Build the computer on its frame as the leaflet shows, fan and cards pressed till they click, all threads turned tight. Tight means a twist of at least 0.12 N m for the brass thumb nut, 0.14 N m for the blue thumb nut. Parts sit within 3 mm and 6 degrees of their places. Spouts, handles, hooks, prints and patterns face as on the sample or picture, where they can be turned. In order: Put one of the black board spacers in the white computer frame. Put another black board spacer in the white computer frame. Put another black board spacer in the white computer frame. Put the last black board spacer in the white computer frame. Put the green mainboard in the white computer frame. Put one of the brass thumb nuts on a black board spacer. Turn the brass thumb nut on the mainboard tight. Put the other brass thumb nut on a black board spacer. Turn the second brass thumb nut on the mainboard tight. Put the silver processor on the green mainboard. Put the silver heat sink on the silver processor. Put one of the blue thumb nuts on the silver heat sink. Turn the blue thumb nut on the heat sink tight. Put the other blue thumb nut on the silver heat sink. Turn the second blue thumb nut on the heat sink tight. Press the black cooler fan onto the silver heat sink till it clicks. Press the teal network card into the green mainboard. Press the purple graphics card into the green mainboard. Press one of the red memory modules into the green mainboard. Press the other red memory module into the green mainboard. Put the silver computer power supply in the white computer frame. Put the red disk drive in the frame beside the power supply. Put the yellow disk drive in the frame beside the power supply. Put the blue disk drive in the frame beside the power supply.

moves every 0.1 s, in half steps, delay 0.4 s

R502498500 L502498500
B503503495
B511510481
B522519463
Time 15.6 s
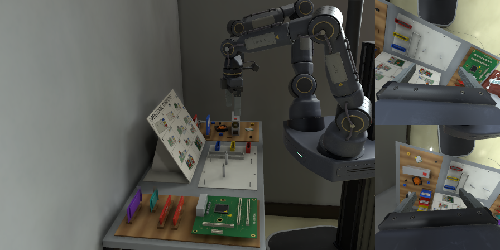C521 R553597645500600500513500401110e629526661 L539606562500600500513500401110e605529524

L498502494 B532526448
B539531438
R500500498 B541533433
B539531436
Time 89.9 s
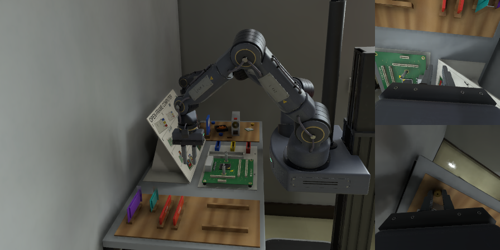C521 R496670714500600500592500539023e565591681 L494649542500600501402500519023e543542505

R503498497500500500494 L435486419
L438492422
R502498499 L451502436
L463512453
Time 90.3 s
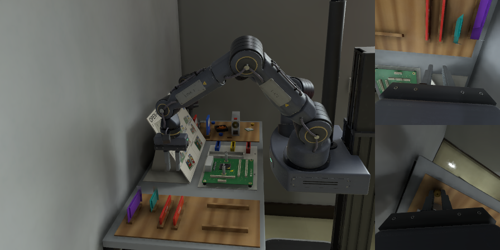C521 R496670714500600500592500539017e564591681 L479646524500600501402500519023e541546497

L478524472
L489532485
L496532495
L501530497
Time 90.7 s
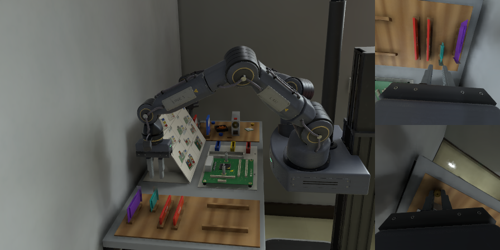C521 R496670714500600500592500539017e565591681 L467645509500600501402500519023e536552493

L502522499
L502512499
L502504499
hold
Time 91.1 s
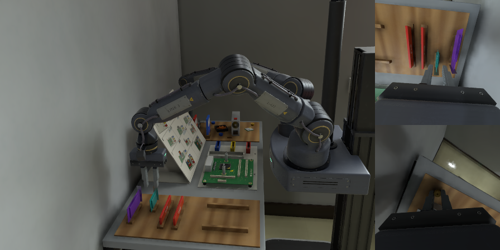C521 R496670714500600500592500539017e564591681 L463651505500600501402500519023e533557492

hold
hold
hold
hold
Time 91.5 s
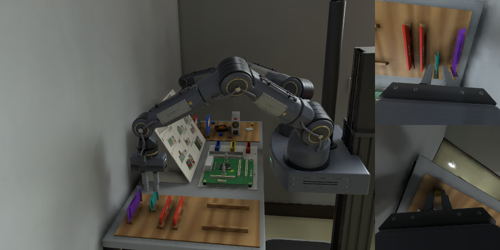C521 R496670714500600500592500539017e564591681 L463654505500600500402500519023e532558492

R503496497
hold
L502498499
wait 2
R502488499
R503474497
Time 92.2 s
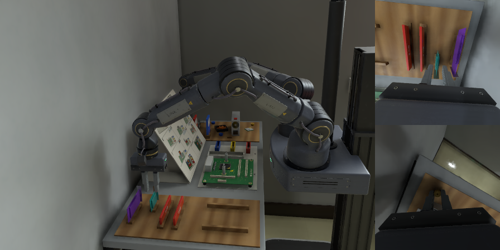C521 R496670713500600500592500539017e565591681 L463654505500600500402500519023e532558492

R503448495
R503428491500498500500
R508416480500496500500e518454498
R514418468500492500500
R520426453500488500500
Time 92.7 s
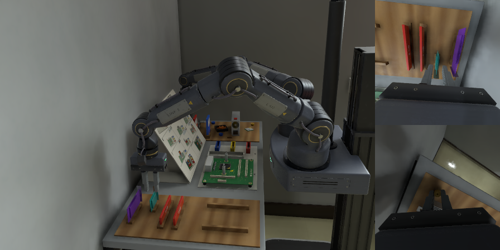C521 R496667713500600500592500539017e565590681 L463654505500600500402500519023e532558492

R523432437500484500500
R530446420500480500500
R535456410500478500500
R539468402498476501500
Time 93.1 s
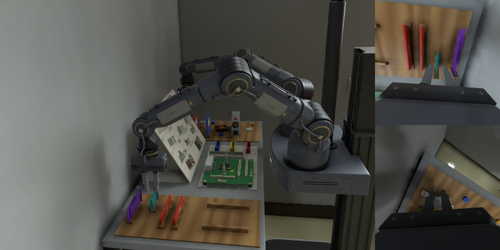C521 R498651709500600500591500543017e569580681 L463654505500600500402500519023e532558492

R541478396497474499500
R541488396499474498500
R540494394500474500500e525466485
R540500392500472500500
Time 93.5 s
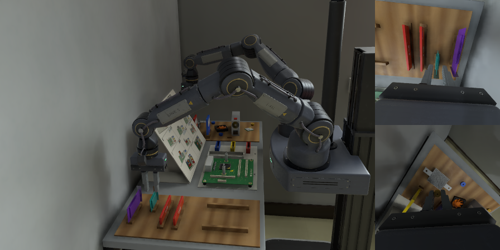C521 R504640692500600501583500555017e578564679 L463654505500600500402500519023e532558492

R537502397497472499500
R533502392497472499500
R531502390500474500500
R526502390500474500500
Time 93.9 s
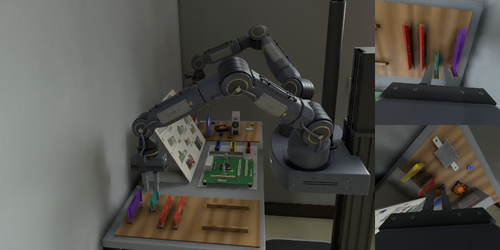C521 R512638670500600501571499570017e586554675 L463654505500600501402500519023e532558492

R521502392498472501500
R515502389498472501500
R512502391500472500500e456508481
R509502389500472500500
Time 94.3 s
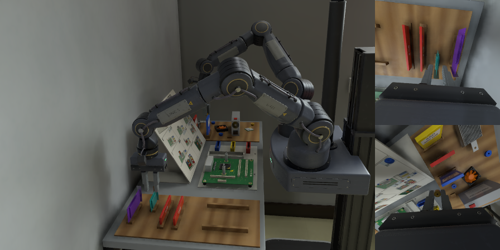C521 R519639648500600501556499583017e587549671 L463654505500600500402500519023e532558492

R505504391499474498500
R500502388500472500500
R496502387500472500500
R492502389498472501500
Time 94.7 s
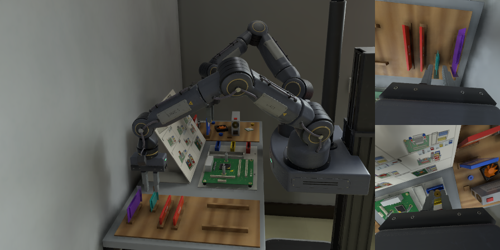C521 R521640625500600501538499592017e581548667 L463654505500600501402500519023e532558492

R488502388498474501500
R484502389498474501500
R481502393500474500500e433534432
R479502395500474500500e438536428
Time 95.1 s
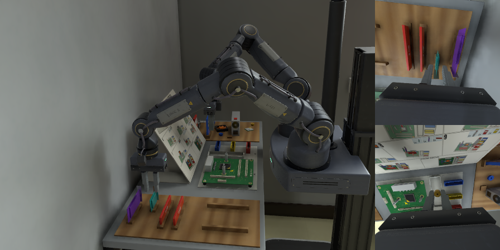C521 R521640602500600501519499598017e568551659 L463654505500600500402500519023e532558492

R478504391498474501500e443536420
R479506389498472501500e452534413
R479510395501474502500e457538411
R481518401499476503500
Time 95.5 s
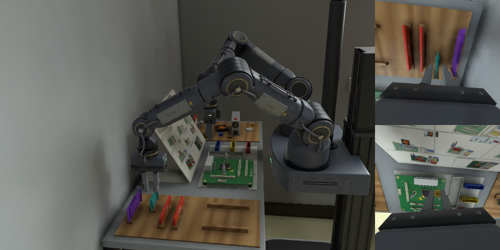C521 R517641579501600501500499600017e554556645 L463654504500600501402500519023e532558492

R485526410498478501500
R487536430498482501500
R490542451498488501500
R495548472499492503500
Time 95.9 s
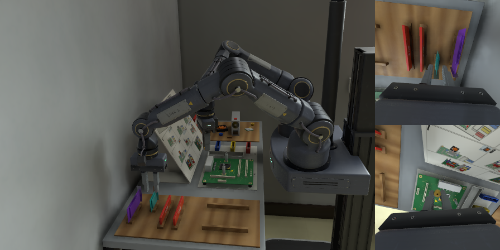C521 R512643556500600501481499598017e543564627 L463654504500600501402500519023e532558492

R498548488501496502500
R503544497
R502534499
R501522504
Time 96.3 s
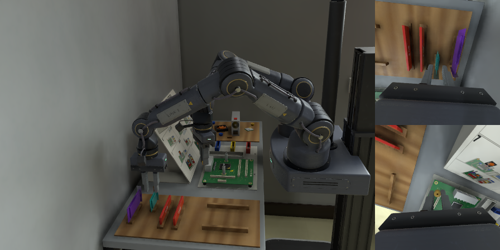C521 R509651542501600500470500595017e538572613 L463654504500600501402500519023e532558492

R501510502
R503504501
hold
hold
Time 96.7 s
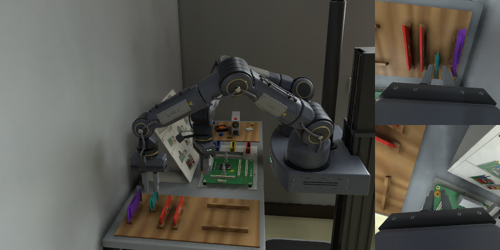C521 R509660541500600501469499595017e537576610 L463654504500600501402500519023e532558492

hold
hold
hold
R502498506
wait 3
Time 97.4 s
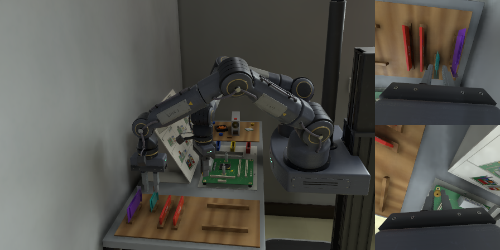C521 R509661541500600501469499595017e536577610 L463654504500600501402500519023e532558492

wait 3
R503506501
R503516501497500499500
R503522501
R501522502
R500516500
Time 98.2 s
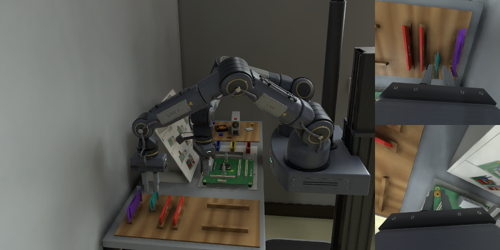C521 R509661542500600501469499595017e537577610 L463654504500600501402500519023e532558492

R501508502
R503502501
hold
hold
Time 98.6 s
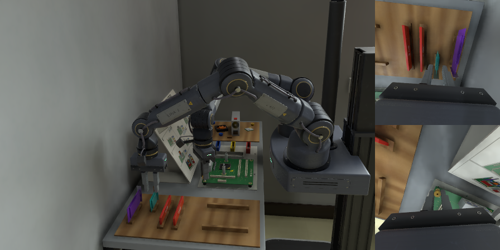C521 R509665542501600500469500595017e536579610 L463654504500600501402500519023e532558492

R502500499500518500500
R502500499500540500500e499502498
R503500501500572500500
R503500501500596500500
R503500501501610502500
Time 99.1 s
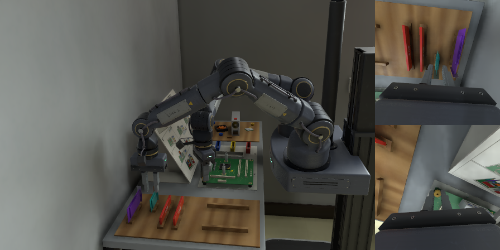C521 R509666542501600500469500595017e536580610 L463654504500600501402500519023e532558492

R503500501500612500500
R503500501500612500500e506486487
R503500501500612500500
R503500501500614500500
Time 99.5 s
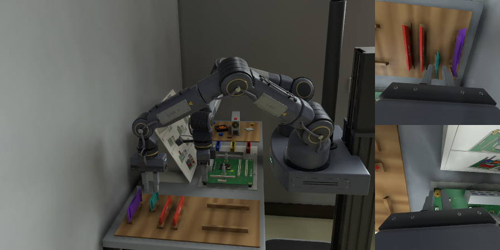C521 R509666542501600500515500599017e536578609 L463654504500600501402500519023e532558492

R503500503502616499500
R503500503502614499500
R503500503500614500500
R503500503500612500500e511486484
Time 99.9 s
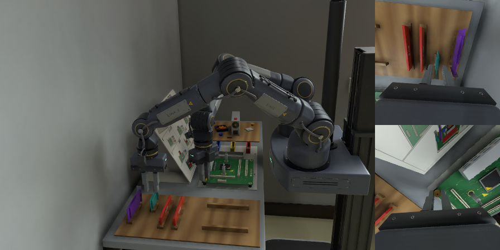C521 R509666542500600499581500558016e538573606 L463654504500600501402500519023e532558492

R505500503499612498500
R505500503499612498500
R505500503501614497500
R504498501502614499500
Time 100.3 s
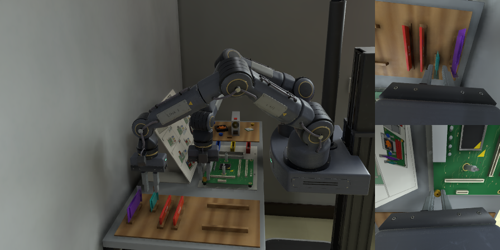C521 R509666542500600499598500479016e541568602 L463654504500600501402500519023e532558492

R503498501500612500500
R503498501500612500504
R503498501500614500500e514488474
R503498501500612500500
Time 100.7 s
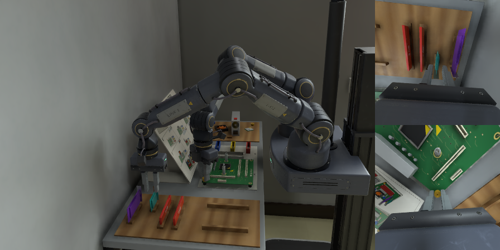C521 R509666542500600499552499415016e544564598 L463654504500600501402500519023e532558492

R503498501500612500500
R503498501500614500500
R503498501500612500500
R503498501502612499500
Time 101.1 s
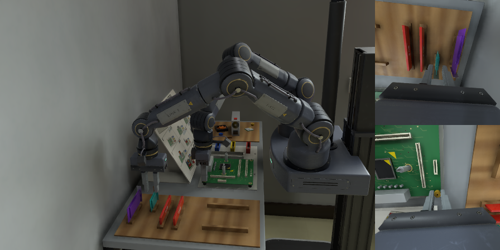C521 R509666542500600500474500403016e548561592 L463654504500600501402500519023e532558492

R503498501502610499500
R503498501500586500500
R503498501500556500510e506502487
R503498501500528500507
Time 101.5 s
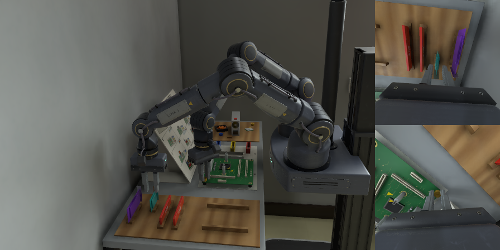C521 R509666542500600499412500452016e553558585 L463654504500600501402500519023e532558492

hold
hold
hold
hold
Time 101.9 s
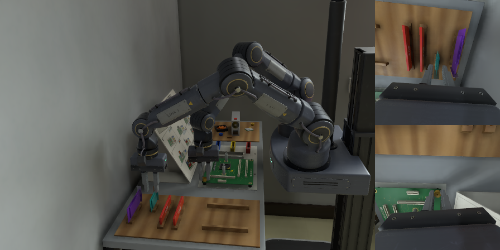C521 R509666542500600500401500512016e556557580 L463654504500600501402500519023e532558492

hold
hold
hold
hold
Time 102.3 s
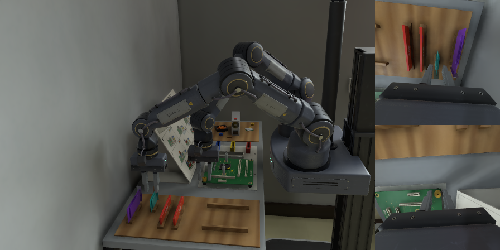C521 R509666541500600500401500516026e556557579 L463654504500600501402500519023e532558492

R503498501500472500500
R503498501500440500500
R503498501500412500500
R503500501500396500500
R503500501498388501500
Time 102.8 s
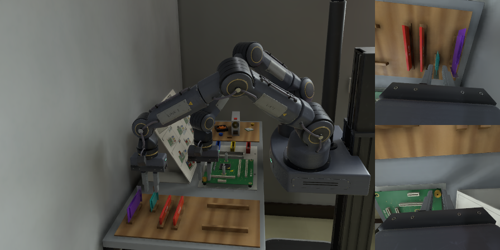C521 R509666541500600500401500516023e556557579 L463654504500600501402500519023e532558492

R503498503498386501500e473512539
R503498503500386500500
R503498501500384500500
R503500501500386500500
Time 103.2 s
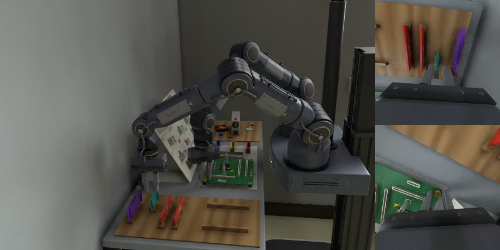C521 R509666541500600500408500460023e553558584 L463654504500600501402500519023e532558492

R501498502498382501500
R503498503500384500500
R503498503500384500500e477524533
R503500501500386500500
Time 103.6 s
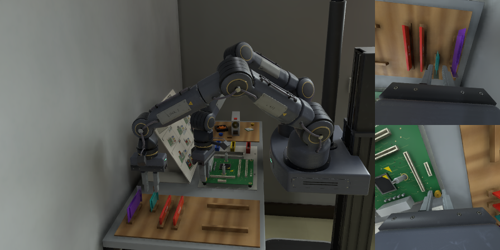C521 R509666542500600500467500406023e549560591 L463654504500600501402500519023e532558492

R501500502498386501500
R501498502498384501500
R503498501500384500500
R503498501500384500500
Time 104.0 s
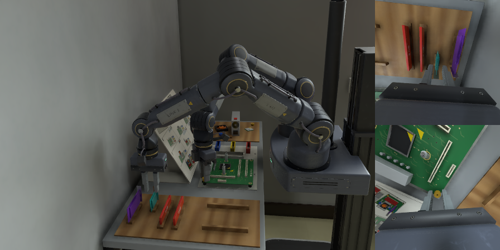C521 R510666542500600500548500412023e544564597 L463654504500600501402500519023e532558492

R500500500500384500500
R501500502500384500500e484530522
R503498501498384501500
R503498501498386501500
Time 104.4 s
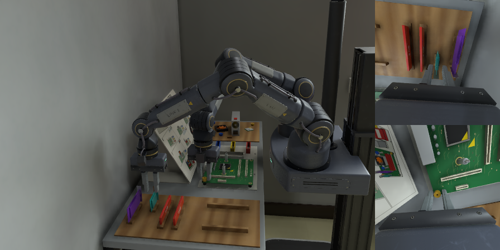C521 R509666542501600500597499476023e541569602 L463654504500600501402500519023e532558492

R503498501500386500500
R502498499501382502500
R503498501498384501500
R503500501498384501500e490526514
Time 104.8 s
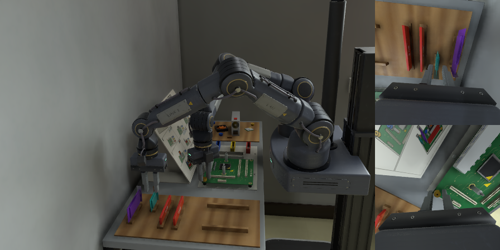C521 R509666542501600500583499556023e538574607 L463654504500600501402500519023e532558492

R501500502500388500500
R503498501500400500500
R503498501500422500494
R503500501498456501500
